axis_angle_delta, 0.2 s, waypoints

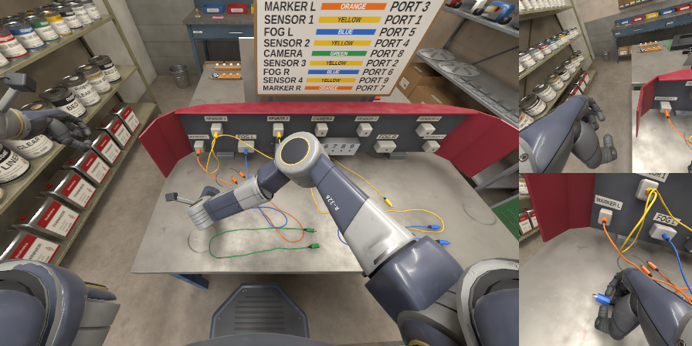R 452 218 796, 8 37 -93, 98 -22 0, 8, tips 18 30 106, 18 62 107, 6 44 74, -10 40 66, -21 39 60. L 473 447 1103, 19 -33 -93, -87 -50 0, 15, tips 18 -26 106, 17 -69 107, 6 -44 74, -10 -41 66, -22 -40 59. Base. Head 0 52. Camera 107 2 1435, 61 0 -79, 0 -100 0

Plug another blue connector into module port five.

right position: -0.1 -0.1 -0.3; rotation: 0.14 -0.15 -0.98 0.9; gripper: 0.1; thumb: -0.1 0.3 0.1; index: 0.0 -0.6 0.1; middle: 0.0 -0.1 0.0; ring: 0.0 0.0 -0.1; little: 0.0 0.0 0.0
left position: 0.1 0.0 0.0; rotation: -0.31 0.16 0.94 0.6; thumb: 0.0 0.0 0.0; index: 0.0 -0.1 0.0; middle: 0.0 0.0 -0.1; ring: 0.0 0.0 -0.1; little: 0.0 0.0 0.0
base: 0.1 0.0 0.0
head: -0.2 0.0
